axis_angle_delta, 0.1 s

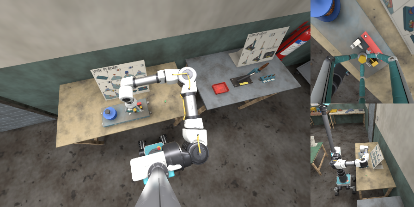R 435 79 90, 0 0 -100, 35 -94 0, 36, tips 0 -24 200, 21 12 199, -21 12 200. Base. Camera 117 -17 977, 35 -8 -93, -24 -97 0

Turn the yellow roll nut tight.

position: 0.0 0.0 0.0; rotation: 0.00 0.00 1.00 37.0; gripper: 3.5; thumb: 0.0 0.0 0.0; index: 0.0 0.0 0.0; middle: 0.0 0.0 0.0
base: 0.0 0.0 0.0
